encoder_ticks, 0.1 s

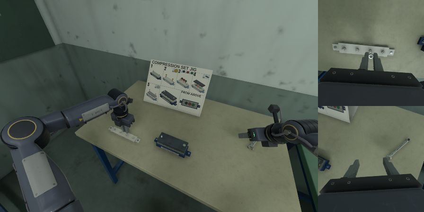R joints 109 21 101 113 136 -39 2, 444 -375 156, 56 5 -83, 9 -100 0, 68. L joints 33 54 63 85 115 -84 16, 530 209 54, 0 -1 -100, -40 -92 1, 13. Torso joints 443. Base. Camera 57 4 645, 76 4 -65, 5 -100 0
3286,2291,3197,3335,3597,1601,2066,68,2422,2664,2767,3013,3351,1092,2235,13,443,0,0,2048

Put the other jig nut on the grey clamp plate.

3286,2291,3198,3335,3598,1601,2066,68,2371,2641,2780,3000,3384,1055,2290,10,442,0,0,2048
